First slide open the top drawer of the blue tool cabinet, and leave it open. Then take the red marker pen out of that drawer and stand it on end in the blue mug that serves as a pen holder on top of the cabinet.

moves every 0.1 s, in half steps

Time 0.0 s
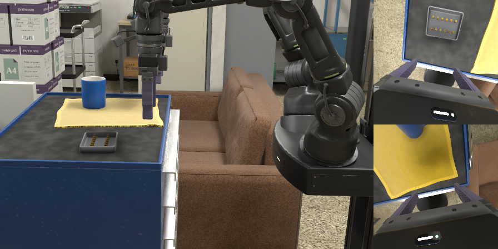C517 R482587664500600500500500600110e566512672 L482587565500600500500500600110e566512557

R502498499 L502498499
L506502498502500499500
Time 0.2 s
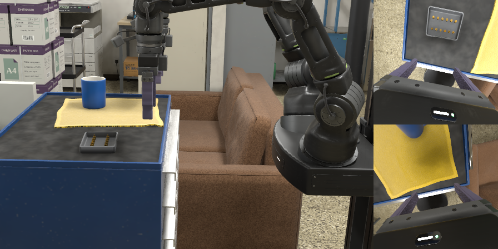C517 R482587664500600500500500600110e566512672 L482587565500600500500500600110e566512557

L512508497506500500492
L521518492515498502500
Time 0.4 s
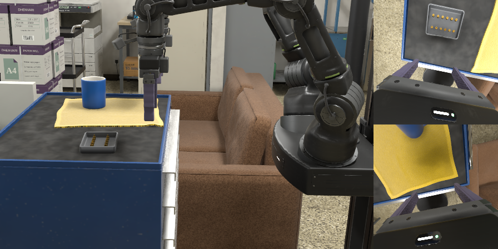C517 R482587664500600500500500600110e566512672 L483589564500600504500496600102e567511556

L532530487523498502491
L543538482530498502500
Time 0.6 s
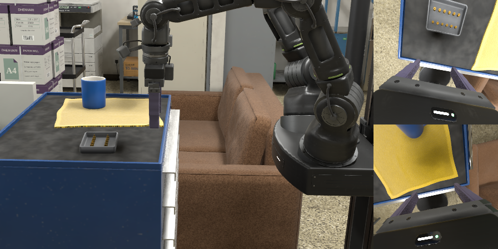C517 R482587664500600500500500600110e566512672 L487593563499599513499487599093e570510552

L550544477534496503492
L551548475536496502500
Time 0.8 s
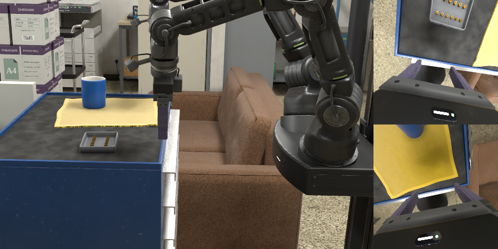C517 R482587664500600500500500600110e566512672 L492598560498596527497473596086e574510547

L552548477538498502492
L552548477538498502500
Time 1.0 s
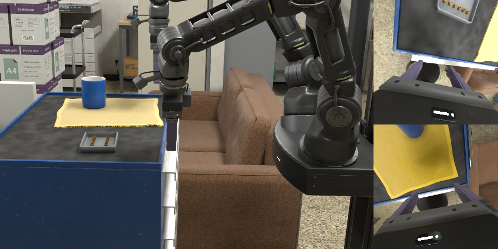C517 R482587664500600500500500600110e566512672 L498604557498592540497460591078e577510542

L548544478538496502494
L545542481537494504500
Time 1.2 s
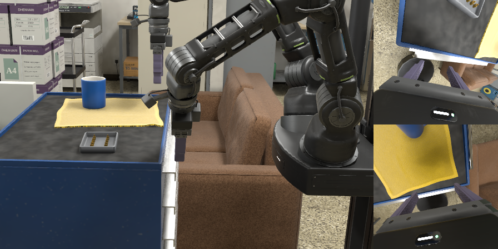C517 R482587664500600500500500600110e566512672 L502609555496585553496447585072e578511539

L539538483535492507495
L533532484535490507500
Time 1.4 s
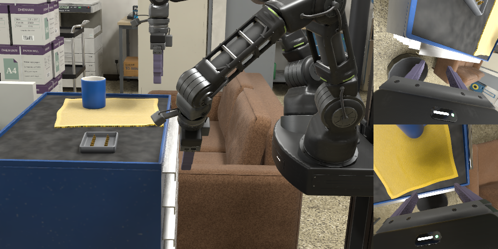C517 R482587664500600500500500600110e566512672 L506613553492577564494436577067e577512536

L526528488535488507496
L518524491534484509500
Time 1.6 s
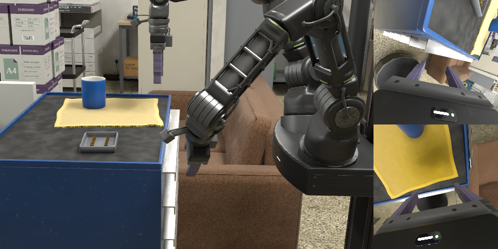C517 R482587664500600500500500600110e566512672 L509616552486567573492426567063e575514533

L513520494532482510500
L506514498530482510500
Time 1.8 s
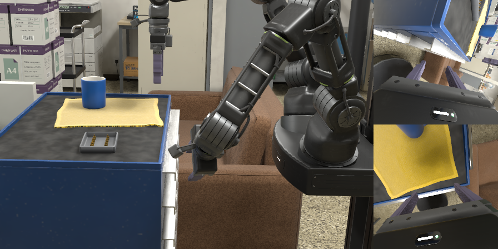C517 R482587664500600500500500600110e566512672 L510618551479557579491418557063e573517530

L500510500528480511497
L496508499526478511500
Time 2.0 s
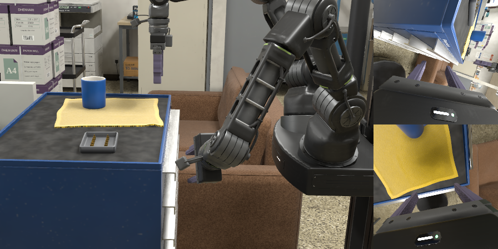C517 R482587664500600500500500600110e566512672 L509619551470548583490412547060e571519527

L494506502527478513500e494528464
L492504502527476513500e502532456
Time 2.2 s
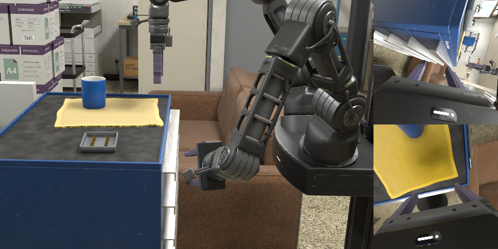C517 R482587664500600500500500600110e566512672 L508620551461537584491408537060e570522524

L494504500526476511496e506534455
L494504500526476511500e507538452
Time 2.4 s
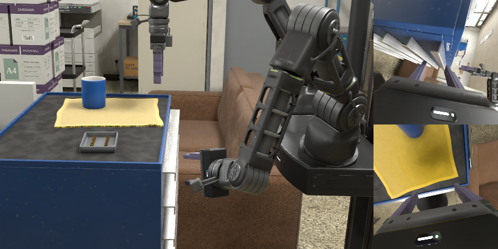C517 R482587664500600500500500600110e566512672 L507621551452527583492404527056e571526519

L494504500527476513500e509544452
L494504500527476513500e510550449
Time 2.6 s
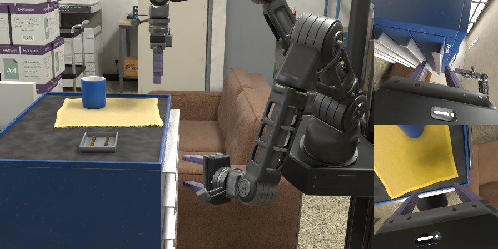C517 R482587664500600500500500600110e566512672 L506621551443516581495401516056e572531513

L492504500528478511497e514554448
L478502504524482510500e512552455
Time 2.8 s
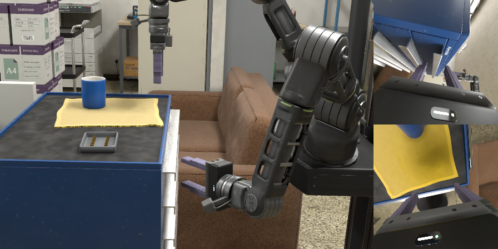C517 R482587664500600500500500600110e565512672 L505622551437505577497400505053e574536507

L456502515514486506500e507544467
L453500518507492504500e504532478
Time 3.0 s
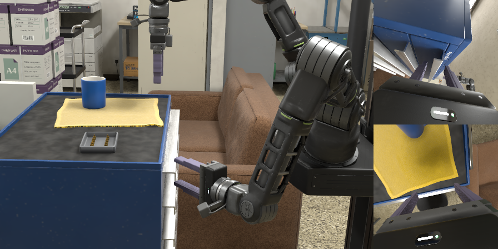C517 R482587664500600500500500600110e565512672 L499622553433500575500400500053e574542504

L465498514e499518490
L482498509e498506499
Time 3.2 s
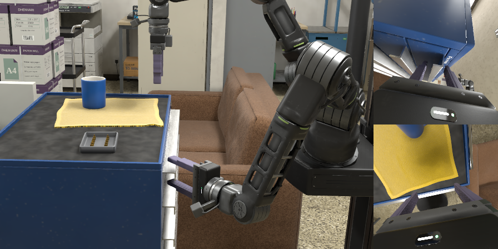C517 R482587664500600500500500600110e565512672 L496622554433499574500400500053e574544502

L495498505e498500501
L501498502
L502498501500500500460
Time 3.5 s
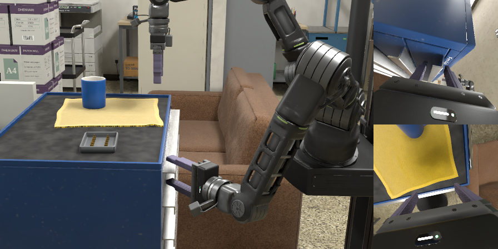C517 R482587664500600500500500600110e566512672 L495622554433500574500400500053e574544502

L502498501500500500460
L502500501500500500460
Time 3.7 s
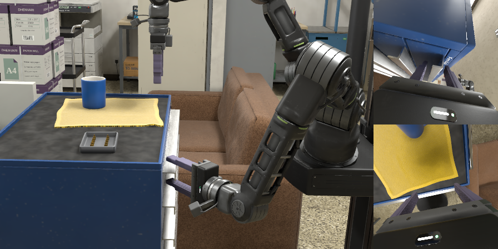C517 R482587664500600500500500600110e566512672 L495622554433500574500400500048e574544502

L502498501500500500460
L502498501500500500462
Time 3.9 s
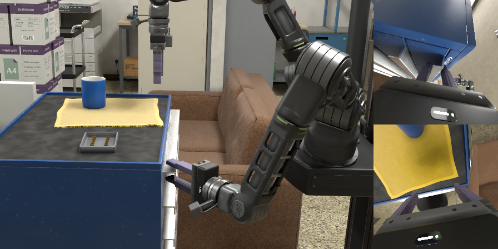C517 R482587664500600500500500600110e566512672 L495622554433500574500400499030e574544502

hold
hold
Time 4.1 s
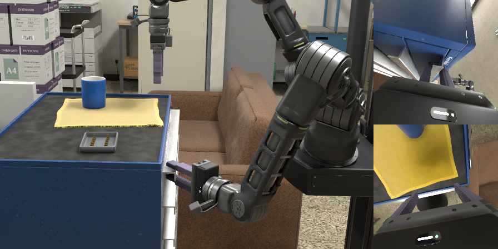C517 R482587664500600500500500600110e566512672 L495622554433500574500400500024e574544502

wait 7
L505498503
L511498503
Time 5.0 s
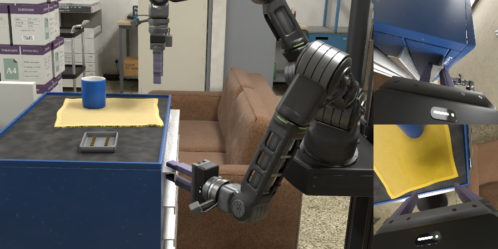C517 R481587664500600500500500600110e566512672 L496622554433500574500400500024e574544502

L521498502
L538498502498500501500
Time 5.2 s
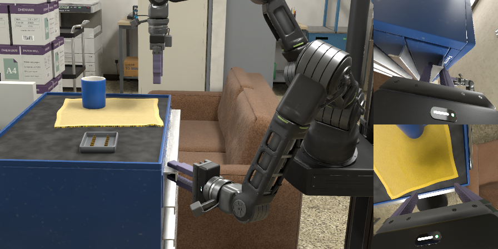C517 R481587664500600500500500600110e566512672 L497622554433500574500400500024e575544502

R505498503 L557498502
L576498503
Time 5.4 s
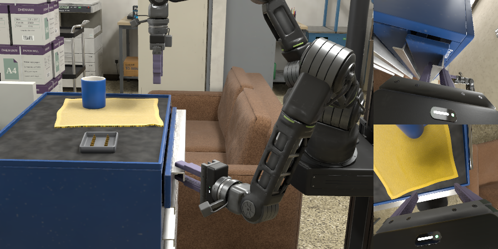C517 R481587664500600500500500600110e566512672 L503622554433500574500400500024e576542502

L586498502
L588498504
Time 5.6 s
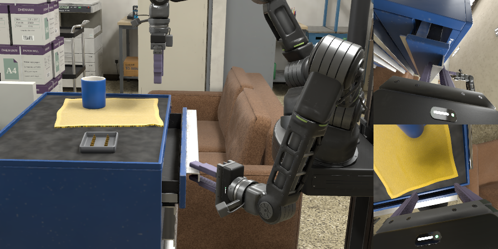C517 R482587664500600500500500600110e566512672 L513622554432500574500400500024e580541502

R501500502 L590498503
L592498503
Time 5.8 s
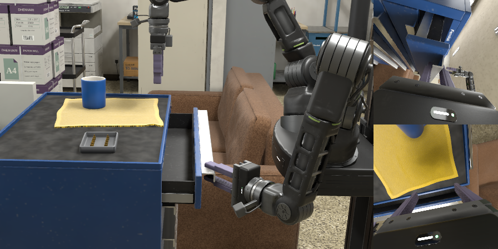C517 R482587664500600500500500600110e566512672 L522622554432500574500400500024e584539501

L594498502
L594498502
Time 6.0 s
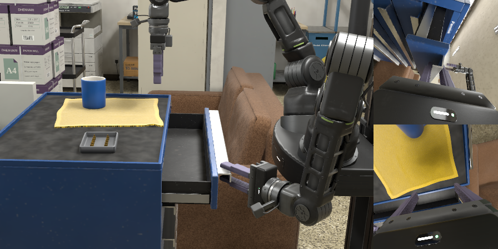C517 R482587664500600500500500600110e566512672 L532622554432500574500400500024e588538501

L592498503
L592498503
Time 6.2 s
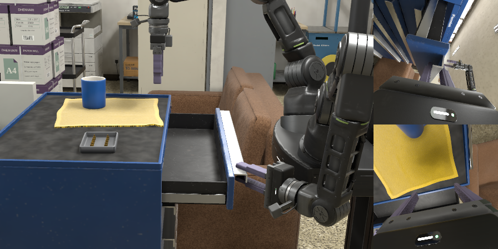C517 R482587664500600500500500600110e566512672 L542622554432500574500400500024e592538500

L592498503
L588498504
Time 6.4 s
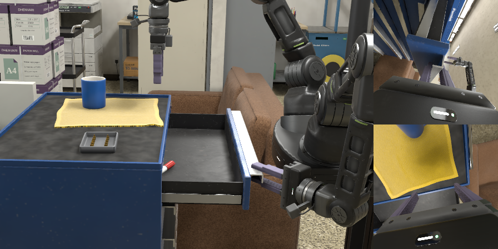C517 R482587664500600500500500600110e566512672 L552622554432500574500400500024e600538499

L580498502
L565498502
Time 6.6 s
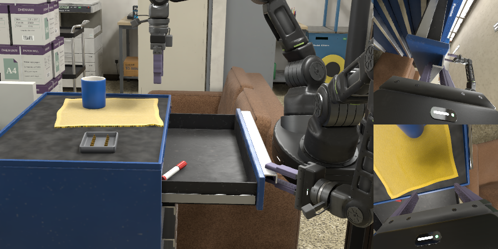C517 R482587664500600500500500600110e565512672 L560622554433500574500400500024e607538499

L551498502
L534498503
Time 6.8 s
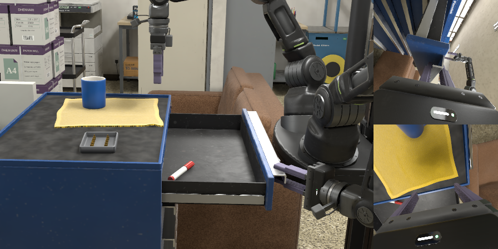C517 R482587664500600500500500600110e565512672 L564622554433500574500400500024e613538500

L521498502500502500536
hold
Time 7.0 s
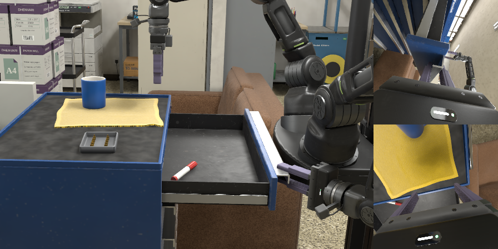C517 R482587664500600500500500600110e565512672 L566622554433500574500400500025e615538500

L505498503
hold
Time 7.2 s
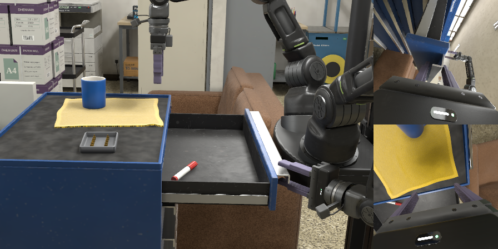C517 R482587664500600500500500600110e565512672 L567622554433500574500400500043e616538500

hold
hold
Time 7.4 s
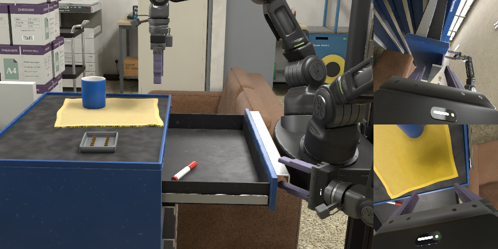C517 R482587664500600500500500600110e565512672 L567622554433500574500400500060e616538500

hold
hold
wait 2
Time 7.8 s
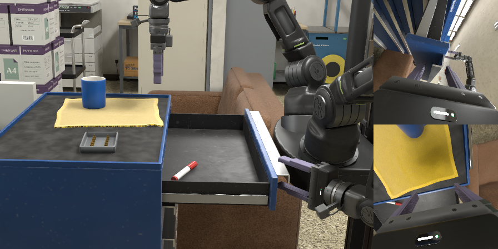C517 R482587664500600500500500600110e565512672 L567622554433500574500400500060e616538500

R505502495499496502500 L506498498495500497500e518492512
R511506487497492505491 L509500495492502494500
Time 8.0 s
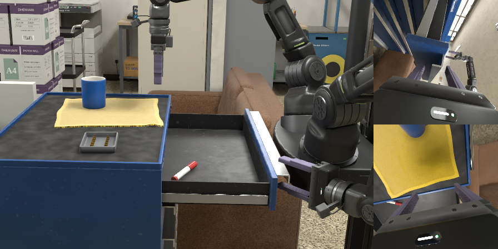C517 R482588663499600499498501600110e566512672 L567622554433502575499400502060e617537501

R520512474496484507500 L516500489487506489500
R524518462493478510483 L520502484482510487500
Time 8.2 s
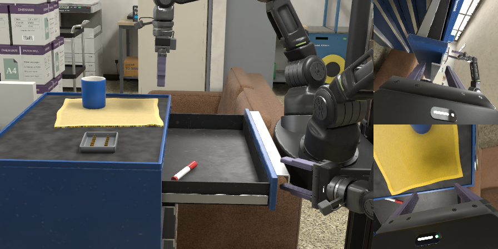C517 R484589659496600498491502600110e569510673 L569622552436510576494400508060e616533504

R529522454491474513500 L523504479477512484500
R533524449490470515475 L526504476474512482500
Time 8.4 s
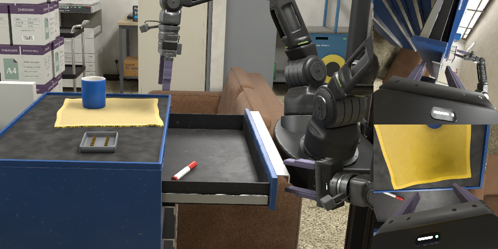C517 R487592653491599494480505598097e573508675 L571623549441521578488402518060e614527508

R535526446490468515500 L529502477474514480500
R533524447489470513485 L526502476476514480500
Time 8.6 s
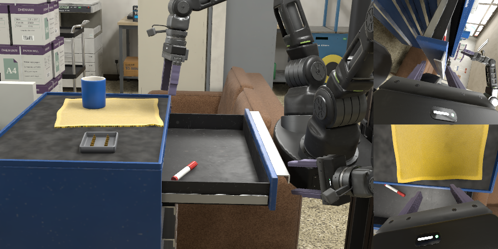C517 R491595647486598489468507595081e578507678 L575623547447533578482406528060e611520514

R532524445491470513500 L525498470474510480500
R534524445492470515492 L521490463474506480500
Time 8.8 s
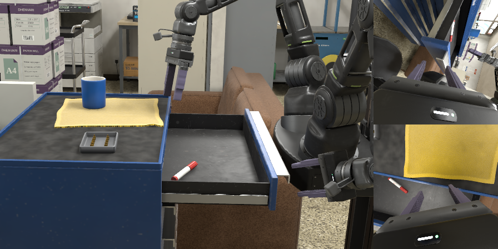C517 R494598641483597484457507590073e581506679 L577623543452545575476411538060e608515521

R535524446490470515500 L513474452474498480500
R535526446489468513493 L507462444474492480500
